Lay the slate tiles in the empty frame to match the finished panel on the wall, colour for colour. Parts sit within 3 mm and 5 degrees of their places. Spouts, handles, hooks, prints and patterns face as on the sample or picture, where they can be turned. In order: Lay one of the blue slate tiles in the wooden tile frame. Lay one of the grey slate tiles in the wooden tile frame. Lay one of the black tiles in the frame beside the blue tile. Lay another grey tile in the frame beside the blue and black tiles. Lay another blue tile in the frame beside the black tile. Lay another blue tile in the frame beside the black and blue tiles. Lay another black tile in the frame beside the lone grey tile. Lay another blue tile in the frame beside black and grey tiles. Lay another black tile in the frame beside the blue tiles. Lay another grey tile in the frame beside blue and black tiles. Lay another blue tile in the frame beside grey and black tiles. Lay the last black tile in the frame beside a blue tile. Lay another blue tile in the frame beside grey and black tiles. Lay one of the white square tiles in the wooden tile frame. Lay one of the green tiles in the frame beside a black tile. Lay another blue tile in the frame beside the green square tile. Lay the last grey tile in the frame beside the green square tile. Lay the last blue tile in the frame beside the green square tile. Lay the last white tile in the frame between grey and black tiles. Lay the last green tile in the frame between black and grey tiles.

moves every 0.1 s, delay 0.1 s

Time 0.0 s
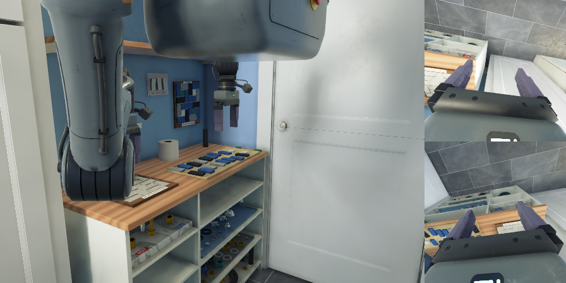C512 R514549517500600500445500416094e578444509 L441561444500600500446500416094e459536361

hold
R500502500 L500502500
R500508500e500508500 L500508500e500508500
R500516500e500516500 L500516500e500517500
R500522499e500522500 L500522499e500522500
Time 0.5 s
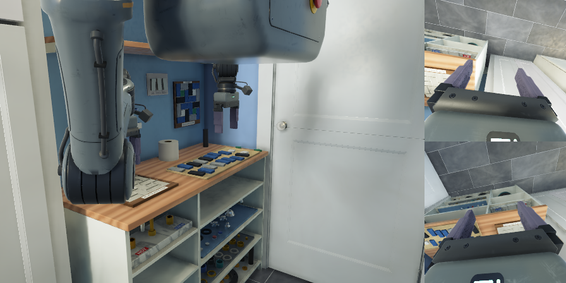C512 R514553517500600500445500416094e578448509 L441565444500600500446500416094e460540361

R500525500e500526501 L500525500e501522499
R500525500e500525501 L500525500e501521499
R500521500e500521500 L500522500e500520500
R500520500e500520500 L500520500e500520500
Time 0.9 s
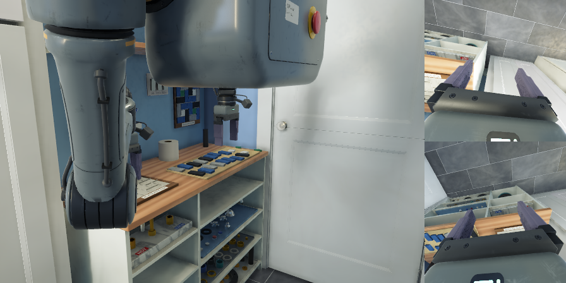C512 R514562517500600500446500416094e578457510 L441574444500600500446500416094e460547361

R500520500e500520500 L500520500e500520500
R500520500e500519500 L500519500e500520500
R500519500e500518500 L500518500e499520501
R500517500e500517499 L500517500e499520501
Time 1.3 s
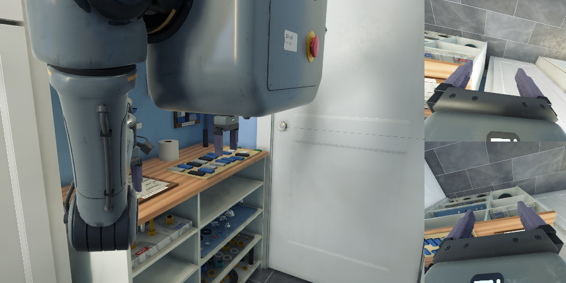C512 R514572517500600500445500416094e578468510 L441584444500600500446500416094e460558361

R500513500e500514499 L500514500e499519502
R500507500 L500507500e499511502
hold
hold
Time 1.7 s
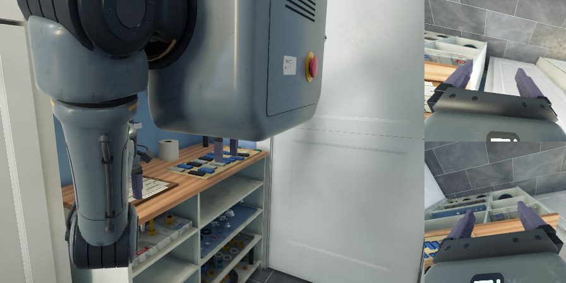C512 R514576517500600500445500416094e578472509 L441588444500600500446500416094e459564361

hold
hold
hold
R499500500
R494502500500499502500
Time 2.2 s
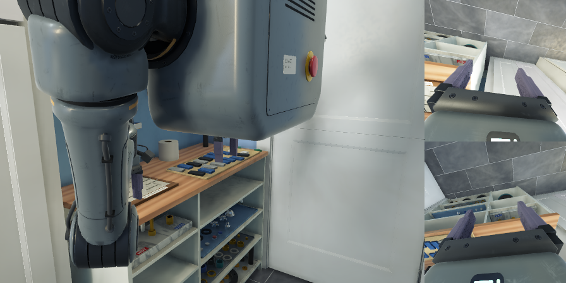C512 R514576517500600500446500416094e578472509 L441588444500600500446500416094e459563361

R487504500501497505500 L500500500
R479506499502496507500
R471507498502495509500e498518503
R464508499503494512500
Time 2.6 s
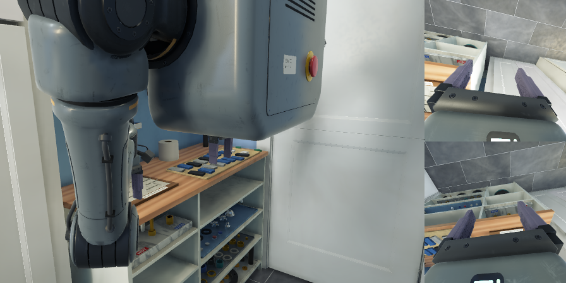C512 R505578517490599502451497413094e578477510 L441588444500600500446500416094e459563361

R459508500505494514500
R455506501506495516500
R453502503507496517500e503533497
R454499507508498518500e504538493
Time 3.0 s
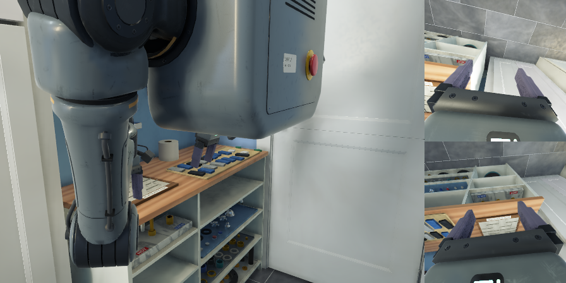C512 R486580518467594509459494409094e579491510 L441588444500600500446500416094e459563361

R458497512509502518500e506539490
R463494518511505517500e508542486
R473492525512509516500e510543481
R486491533512513514500e514542475
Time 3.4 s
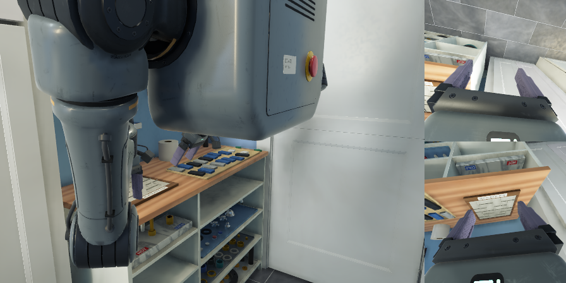C512 R470578525446580526454497411094e582510504 L441588444500600500446500416094e459563361

R502493540512517510500e515542470
R520497545512521506500e516540465
R539502547511524503500e518537460
R558507546509527499500e519534455
